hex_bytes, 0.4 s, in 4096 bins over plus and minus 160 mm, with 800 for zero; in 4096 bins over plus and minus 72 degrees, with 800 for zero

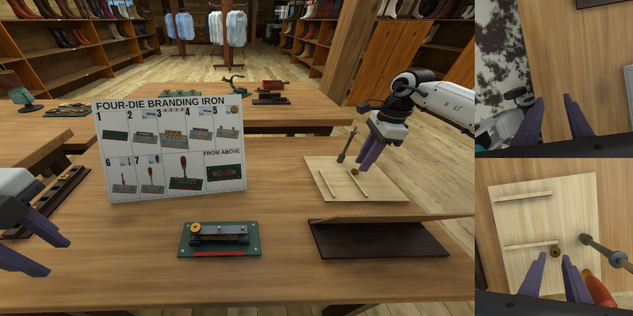R 423 382 440, -1 100 0, 26 0 97, 31. L -348 342 133, 0 100 0, -2 0 100, 38. Base. Head -9 39. Camera 440, 0 63 78, 100 0 0

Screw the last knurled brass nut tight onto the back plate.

80D8108BC800800800C26800800800800800800B3C800800800800800
